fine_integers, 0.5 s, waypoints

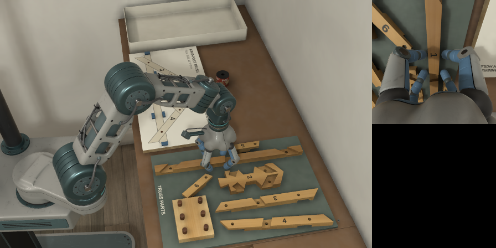R 579 103 33, 0 0 -100, 61 79 0, 56, tips 0 -37 158, 38 0 158, 0 38 158, -38 0 158. Base. Camera 472 -750 1115, 1 68 -73, 100 -3 -2
57870,10332,3329,10131,29720,-34,5568,0,-3712,15767,3756,0,15776,0,3756,15777,-3755,0,15776,0,0,0

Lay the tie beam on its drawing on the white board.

57869,10330,2981,10130,29712,-22,3956,0,-2628,15745,2641,0,15733,0,2641,15733,-2640,0,15733,-5,0,-1
